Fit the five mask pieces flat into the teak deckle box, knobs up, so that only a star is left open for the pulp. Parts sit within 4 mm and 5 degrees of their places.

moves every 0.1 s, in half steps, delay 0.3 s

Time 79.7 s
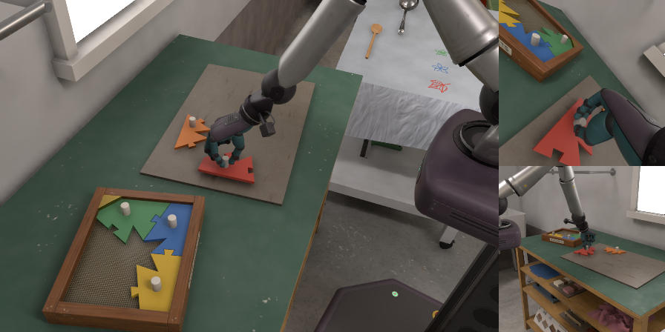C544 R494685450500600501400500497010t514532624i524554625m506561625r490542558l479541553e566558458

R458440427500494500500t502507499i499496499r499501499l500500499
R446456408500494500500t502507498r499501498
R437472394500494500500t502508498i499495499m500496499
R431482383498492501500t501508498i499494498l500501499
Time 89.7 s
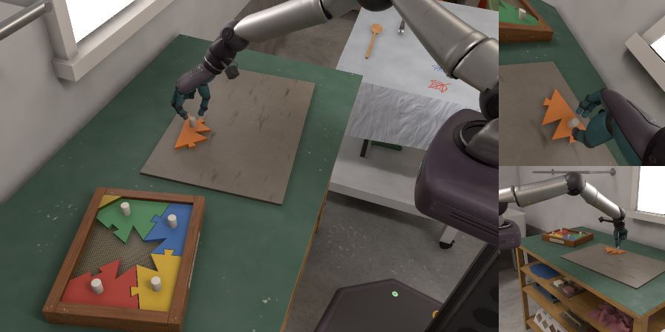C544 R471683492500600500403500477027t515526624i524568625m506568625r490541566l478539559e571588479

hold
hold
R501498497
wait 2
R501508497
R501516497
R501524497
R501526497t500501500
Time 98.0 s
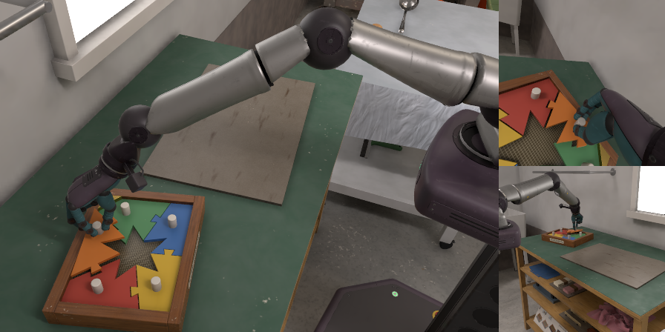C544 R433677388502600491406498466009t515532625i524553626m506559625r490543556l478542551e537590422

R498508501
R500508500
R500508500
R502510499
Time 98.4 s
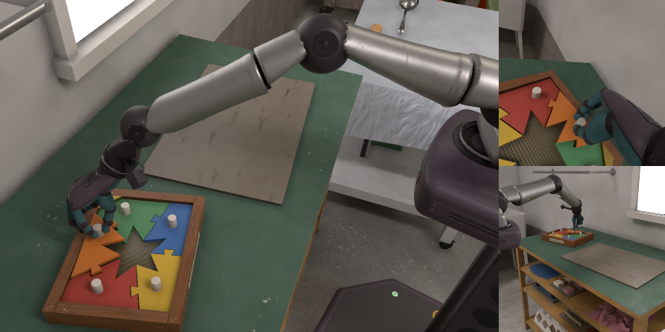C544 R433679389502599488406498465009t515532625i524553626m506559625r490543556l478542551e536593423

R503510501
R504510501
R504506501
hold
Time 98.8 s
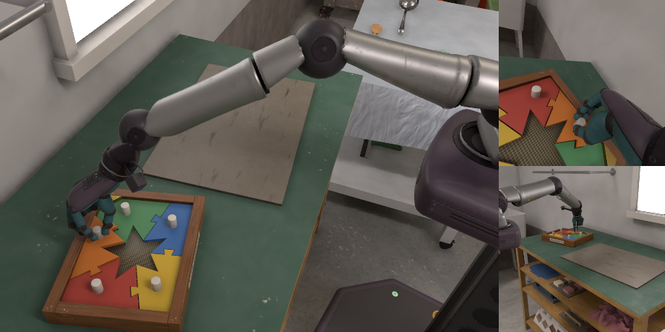C544 R433681388502599488406498465009t515532625i524553626m506559625r490543556l478542551e536595423

hold
R503500501t500507498m500495498
Rt500502499i500499500m500498499
Rt500499500i500501500m500501500
Rt500497500i500504500m500503500
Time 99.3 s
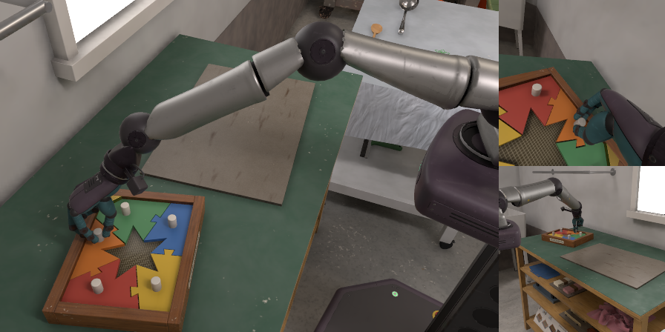C544 R433682389502599488406498465009t515532625i524553626m506559625r490543556l478542551e536595423

Rt500495500i500506500m500505500
Rt500495500i500513500m500507500r500498503l501498502
Rt500499500i500509500m500504500r500499503l500499502
Rt500502500m500501500r500498507l500498505
R502494499t500499500i500504500m500504500
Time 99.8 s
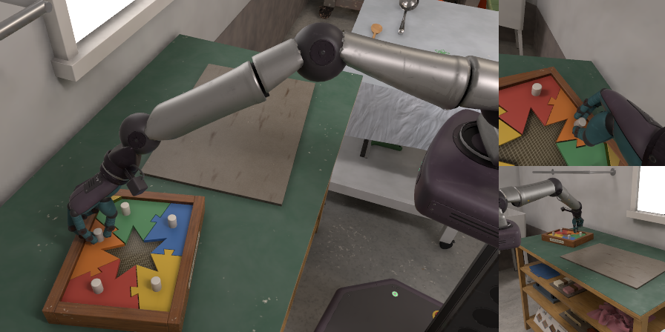C544 R433683389502599488406498465018t515527625i524558626m506563625r490543556l478542551e536595423

R502486499t500499500r500500504
R504476501501500502500t500496500i500505500m500508501r500500502l500500502
R506456500t500485500i500515500m500517500r500500502
R511440501503500501500t500484500i500516500m500516500l500500502
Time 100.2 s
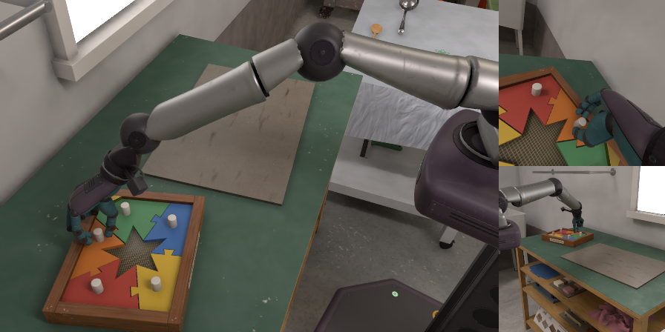C544 R433683388502599488406498465024t515527625i524567626m506565625r490541563l478540556e536595423

R521418502507500502500r500499501
R539406502511500501500
R559400506511500503500l501500501
R578406507513500500500
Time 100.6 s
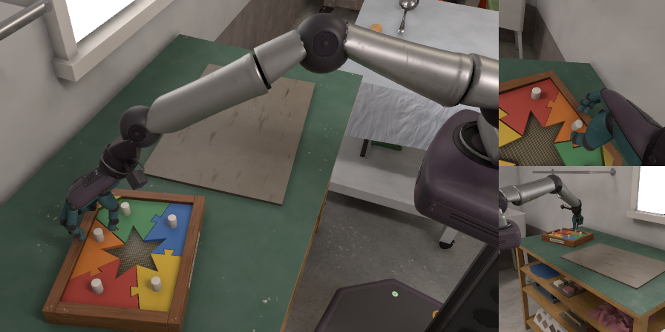C544 R433675389501599489406497465054t515513625i524582626m506583625r490541565l478539558e537587423

R587420510511500501500
R589434509511500501500
R576452509
R561468508506500500500
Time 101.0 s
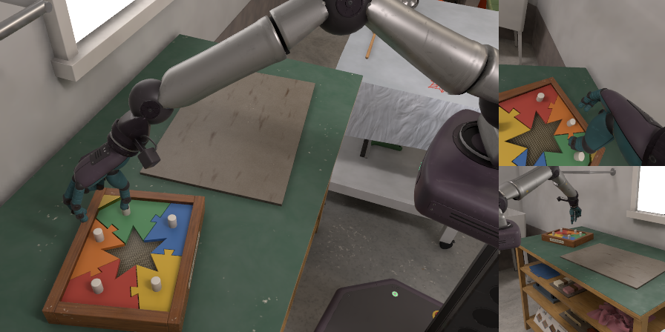C544 R443660389500600495406498465060t515510625i524584626m506585625r490540566l479539559e546565423

R539482504
R521490502
R510494499
hold
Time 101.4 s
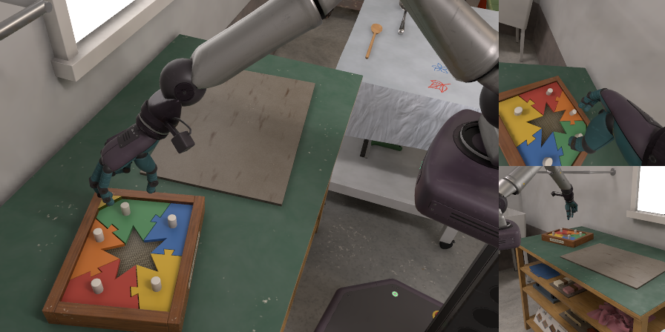C544 R454652391499600500406499465060t515510625i524584626m506585625r490540566l479539559e553553423

R504496501
hold
hold
hold
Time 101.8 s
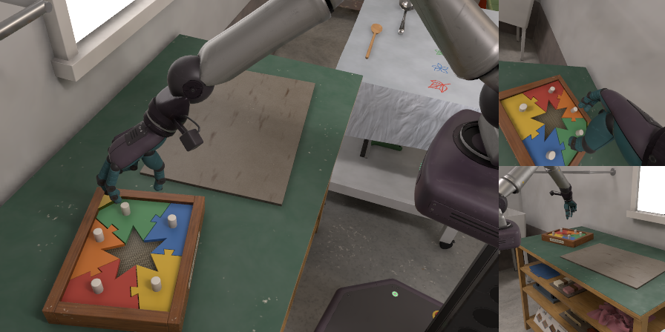C544 R456652391499600500406500465060t515510625i524584626m506585625r490540566l479539559e554552423

hold
hold
hold
hold
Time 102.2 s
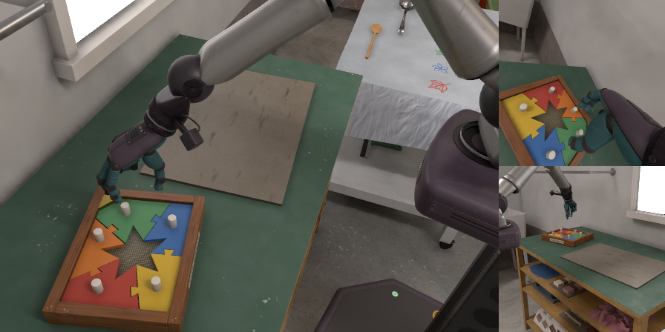C544 R456651391500600500406500465060t515510625i524584626m506585625r490540566l479539559e554552423

hold
hold
hold
hold
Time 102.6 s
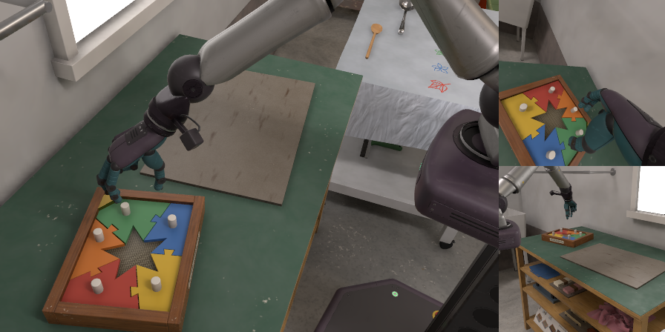C544 R456651391500600500406500465060t515510625i524584626m506585625r490540566l479539559e554552423

done
